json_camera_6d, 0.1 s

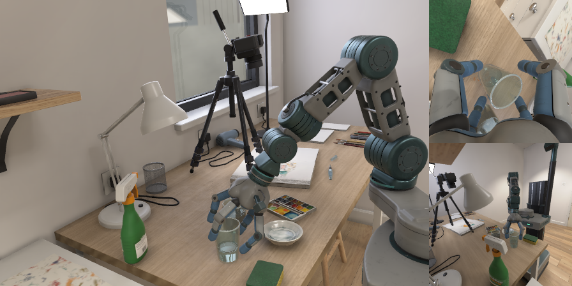R 34 227 927, -46 85 25, -66 -51 54, 99, tips 0 -60 157, 59 0 157, 0 59 158, -60 0 158. Camera 578, -7 -95 -30
{"arm": {"position": [0.034, 0.227, 0.927], "rotation": [-0.592, -0.087, -0.801, -0.662, -0.515, 0.545], "gripper": 0.099, "thumb": [0.000, -0.060, 0.157], "index": [0.059, 0.000, 0.157], "middle": [0.000, 0.059, 0.158], "ring": [-0.060, 0.000, 0.158]}}

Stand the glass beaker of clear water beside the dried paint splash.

{"arm": {"position": [0.041, 0.198, 0.918], "rotation": [-0.592, -0.085, -0.801, -0.663, -0.514, 0.545], "gripper": 0.100, "thumb": [0.000, -0.060, 0.158], "index": [0.060, 0.000, 0.158], "middle": [0.000, 0.059, 0.158], "ring": [-0.060, 0.000, 0.158]}}
